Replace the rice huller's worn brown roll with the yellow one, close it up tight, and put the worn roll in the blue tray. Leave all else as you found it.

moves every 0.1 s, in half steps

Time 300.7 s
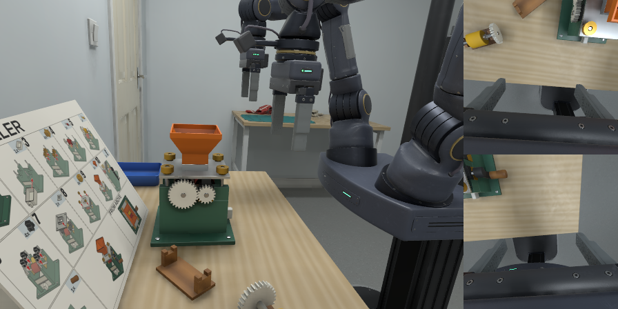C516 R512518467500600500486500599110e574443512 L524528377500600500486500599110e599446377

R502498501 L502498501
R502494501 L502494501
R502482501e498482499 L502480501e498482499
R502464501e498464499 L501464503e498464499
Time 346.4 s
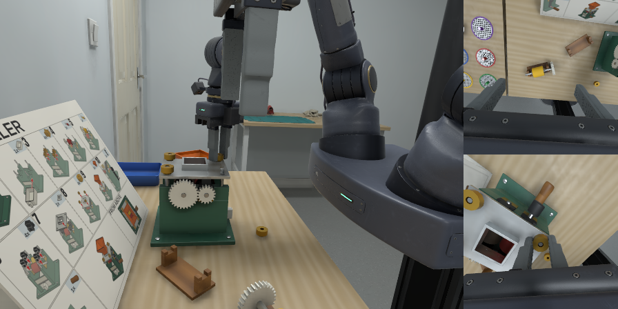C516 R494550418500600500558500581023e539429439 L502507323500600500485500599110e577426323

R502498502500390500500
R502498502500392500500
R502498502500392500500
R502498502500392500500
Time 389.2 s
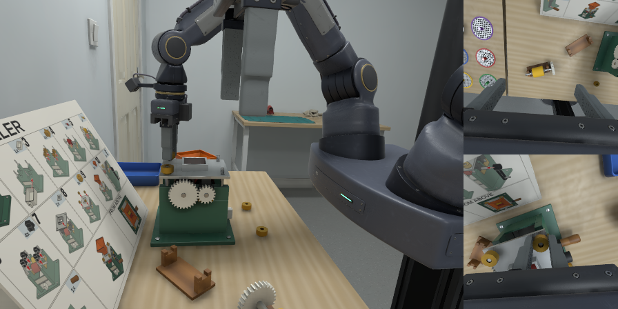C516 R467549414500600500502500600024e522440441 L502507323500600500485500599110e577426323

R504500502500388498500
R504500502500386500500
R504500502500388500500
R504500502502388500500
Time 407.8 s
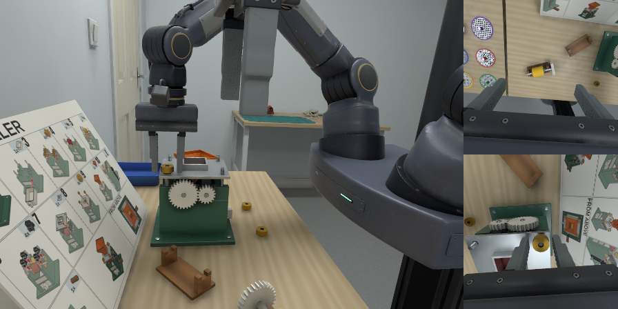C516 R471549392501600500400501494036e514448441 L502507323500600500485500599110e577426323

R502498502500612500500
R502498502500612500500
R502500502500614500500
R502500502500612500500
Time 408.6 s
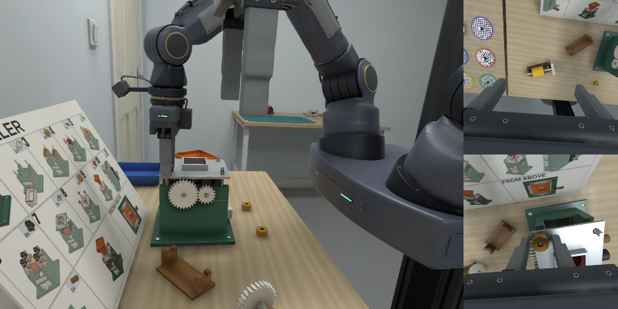C516 R471549392500600500505500600036e522444428 L502507323500600500485500599110e577426323

R500498502500610500500
R500498502500612500500
R502498502500614500500
R502500502500612500500e524506455
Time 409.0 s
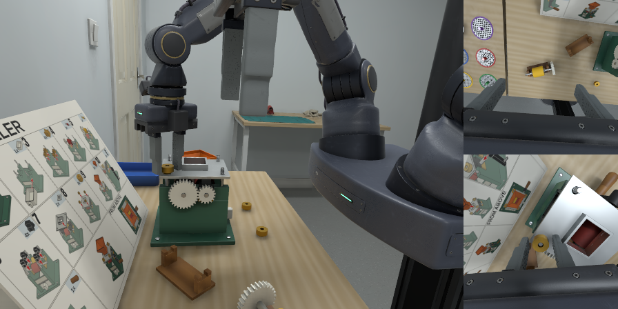C516 R470549392500600500570500571036e527444420 L502507323500600500485500599110e577426323

R502500502500612502500
R502498500500614502500
R502498502500612500500
R502500502500604500476
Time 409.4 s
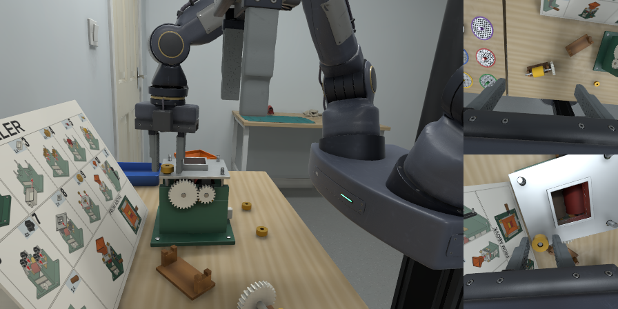C516 R471549392500600500599500486036e532446411 L502507323500600500485500599110e577426323

R500498502500558500500
R502498502500502500500
R502498504500448500500
R502500502500408500500
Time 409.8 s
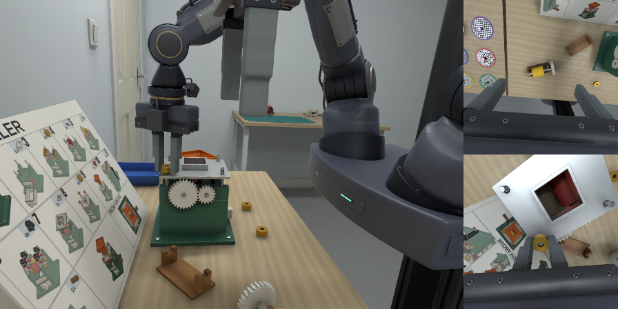C516 R470549392500600500597500476023e532446410 L502507323500600500485500599110e577426323

R502498502500388500500
R502498502500386500500
R502498502500388500500
R502498502500386500500
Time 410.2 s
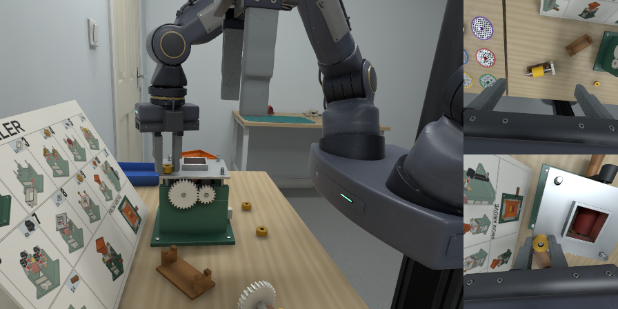C516 R470549392500600500583500556023e528444418 L502507323500600500485500599110e577426323

R502498502500390500500
R502500502500386500500
R502498502500388500500
R502498502500388500500
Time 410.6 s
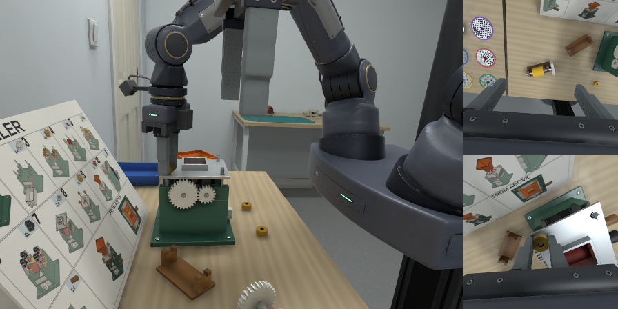C516 R470549392500600500524500597023e523444427 L502507323500600500485500599110e577426323

R502498502500390500500
R502498502500388500500
R502498502500386500500
R502498502502388500500
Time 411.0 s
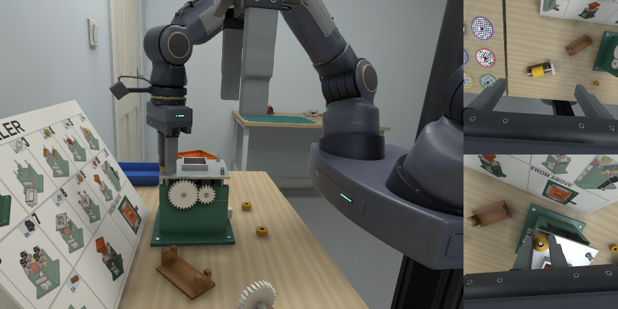C516 R470549392500600500437500577023e519445434 L502507323500600500485500599110e577426323

R502498500502388500500
R502498500500386500500
R502498500500384500500
R502498500500386500500
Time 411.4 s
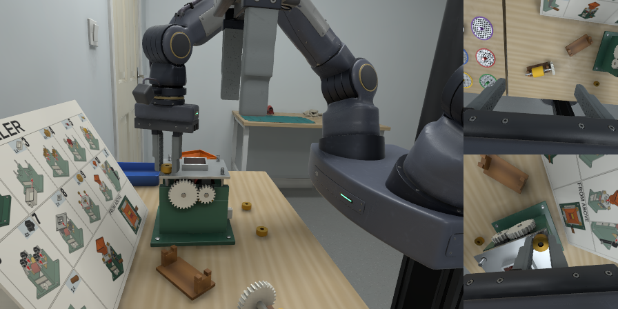C516 R470549392500600500400500504023e515448440 L502507323500600500485500599110e577426323

R502498500500388500500
R502498500500386500500
R502498500500388500500
R502498500500388500500
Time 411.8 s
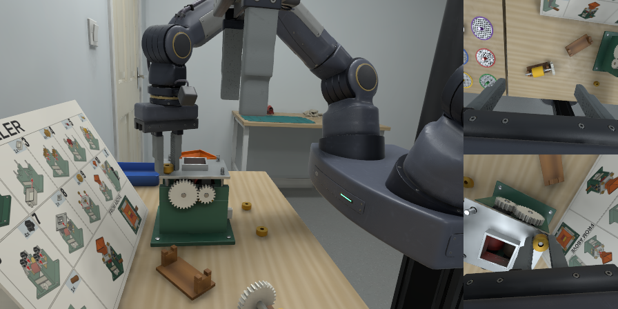C516 R470549392500600500429500430023e511451446 L502507323500600500485500599110e577426323

R502498500500386500500
R502498502500388500500
R502498502500386500500
R502498502500396500500
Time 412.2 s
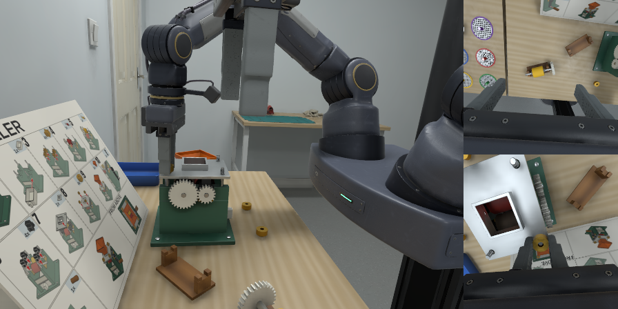C516 R470549392500600500494500400023e508455451 L502507323500600500485500599110e577426323

R502498502500432500500
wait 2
R502498502500500500500
hold
R502498502500502500513
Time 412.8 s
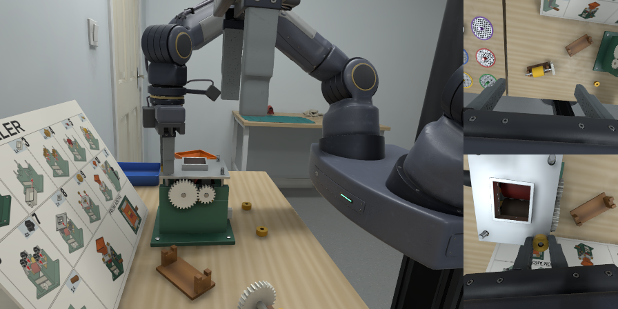C516 R470549392500600500534500406023e507456453 L502507323500600500485500599110e577426323

R502498502500508500500
R502498502500520500500
R502500502500556500500
R502500500500592500500
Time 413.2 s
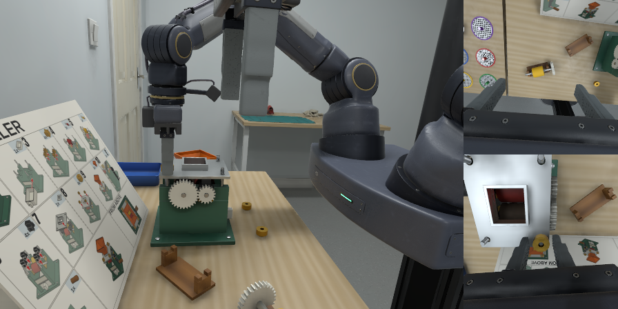C516 R470549392500600500514500401036e507455451 L502507323500600500485500599110e577426323

R502498500500608502500
R502498500500614500500
R502498502500614500500
R502498502500612500500
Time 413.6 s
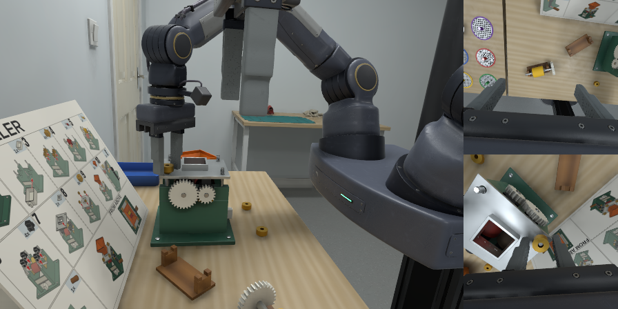C516 R470549392500600500437500422036e511451446 L502507323500600500485500599110e577426323

R502498502500610500500
R502498502500612500500
R502498500500612500500
R502500500500614500500
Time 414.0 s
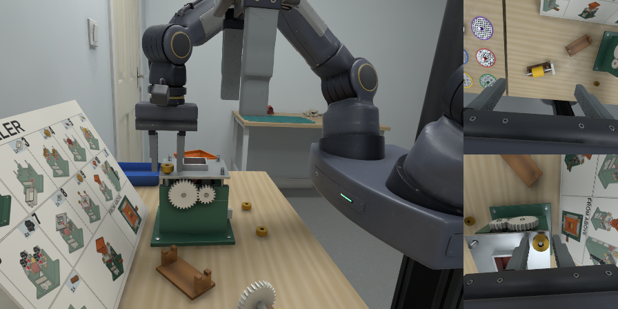C516 R470549392500600500400500494036e514448441 L502507323500600500485500599110e577426323

R502500502500612500500
R502498502500614500500
R502498500500614500500
R502498502500612500500
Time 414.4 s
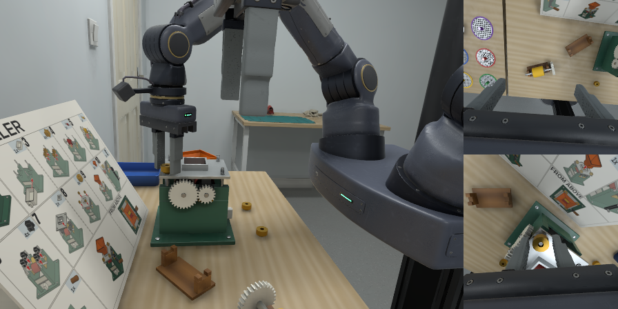C516 R470549392501600500429500570036e518445435 L502507323500600500485500599110e577426323

R502498502500610500500
R502498502500614502500
R502500500500614502500
R502500502500614500500
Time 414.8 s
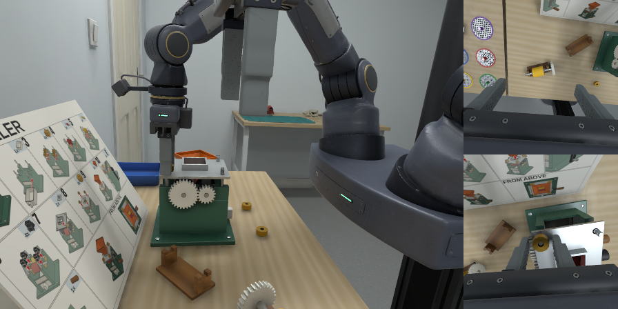C516 R471549392500600500504500600036e523444428 L502507323500600500485500599110e577426323

R502498502500614500500
R502498502500610500500
R502498502500612500500
R500498502500614500500
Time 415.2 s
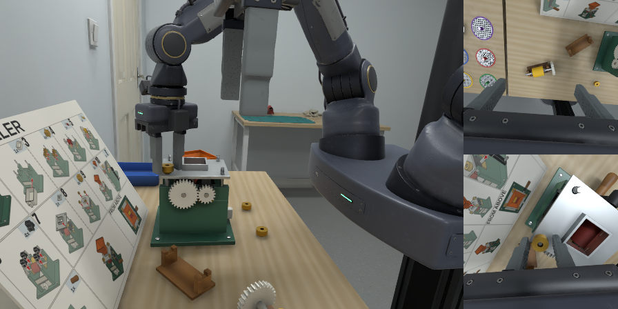C516 R471549392500600500577500564036e527444420 L502507323500600500485500599110e577426323

R502498502500614502500
R502500502500614502500
R502500502498612500500
R502500502498604500476
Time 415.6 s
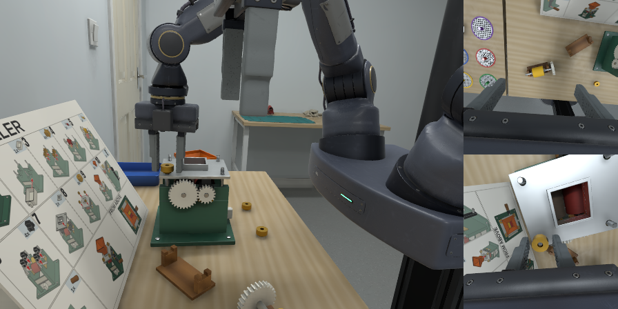C516 R471549392500600500599500485036e531445412 L502507323500600500485500599110e577426323

R500498502500558500500
R502498502500504500500
R502498502500448500500
R502498502500406500500
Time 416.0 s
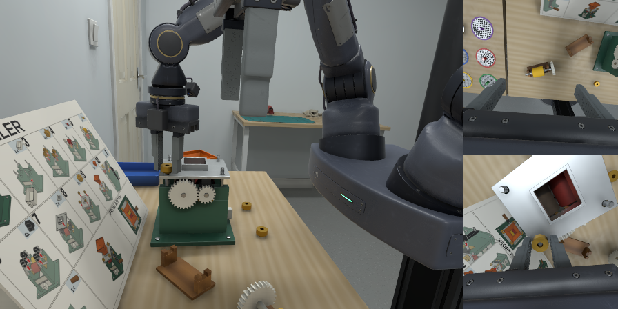C516 R471549392500600500595500468029e532446411 L502508323500600500485500599110e577426323

R502498502500388500500
R502498502500386500500
R502498502500386500500
R502498502500388500500
